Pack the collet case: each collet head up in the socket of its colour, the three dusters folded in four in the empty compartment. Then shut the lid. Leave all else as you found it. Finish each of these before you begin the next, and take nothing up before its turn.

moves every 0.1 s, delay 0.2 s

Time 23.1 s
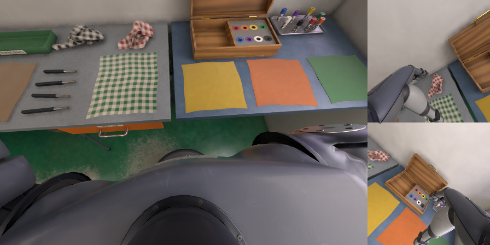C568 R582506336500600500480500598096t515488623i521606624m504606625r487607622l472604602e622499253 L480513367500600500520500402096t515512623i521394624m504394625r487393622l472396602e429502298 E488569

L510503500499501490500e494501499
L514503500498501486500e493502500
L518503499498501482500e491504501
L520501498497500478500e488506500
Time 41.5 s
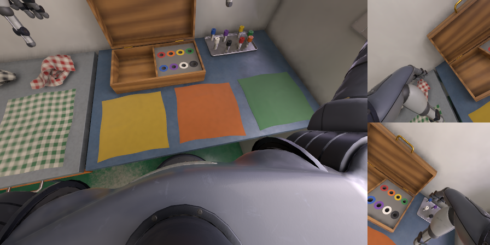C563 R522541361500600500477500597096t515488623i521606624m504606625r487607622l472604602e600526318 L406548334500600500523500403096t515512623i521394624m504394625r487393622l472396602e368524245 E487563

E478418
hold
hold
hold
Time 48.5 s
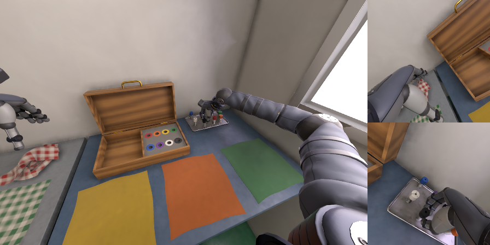C537 R532608399500600500467500594014t515531624i524564625m507554624r490540566l479539560e600560321 L395556316500600500534500406096t515512623i521394624m504394625r487393622l472396602e368531224 E480537

Rt501502500i500497500r500500497l500500498
Rm499498499l500501498
Rt501503499r500501498l500501498
R500498500t501505499i499496499m500498499r500501498l500501498
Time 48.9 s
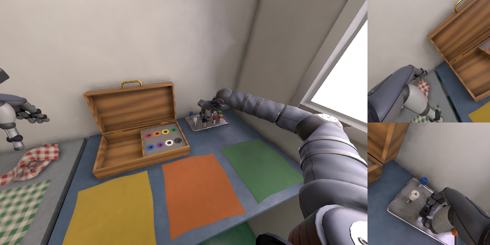C537 R532608399500600500467500594012t515532624i524564625m507554625r490540562l479539556e600560321 L395556316500600500534500406096t515512623i521394624m504394625r487393622l472396602e368531224 E480537

R500493500r500501498l500501498
R500487500m500499500r500501498
R500482499t501505499i500495499m500499500
R500478499t501506499i500494499m500498500r500501498l500500499
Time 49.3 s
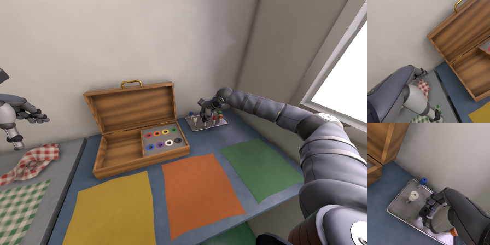C537 R532605399500600500467500594011t515533624i523564625m506552624r490541560l478541554e600559321 L395556316500600500534500406096t515512623i521394624m504394625r487393622l472396602e368531223 E480537

R500474500
R497471498t501507498i499494498m500498499r499501498l500500498
R493471492t501508498l500501498e498488501
R487475486t501510497i499492498m500497499r500501498e498489501
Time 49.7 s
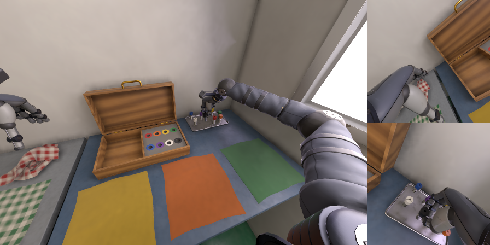C537 R532594399500600500467500594009t515533624i524564626m506550624r490542558l478541553e599556321 L395556316500600500534500406096t515512623i521394624m504394625r487393622l472396602e368531224 E480537

R481485480m500498500e498493501
R477494477t502509498e498496501
R476498476t503509498i498491497
R476499476
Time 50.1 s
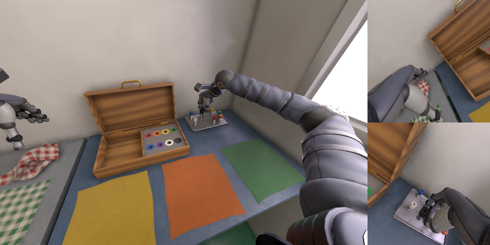C537 R525587391500600500467500594007t514534624i525564626m506548623r490543556l478542551e598552322 L395556316500600500534500406096t515512623i521394624m504394625r487393622l472396602e368531224 E480537

R476499475
R476500475
R476500475
R476500475
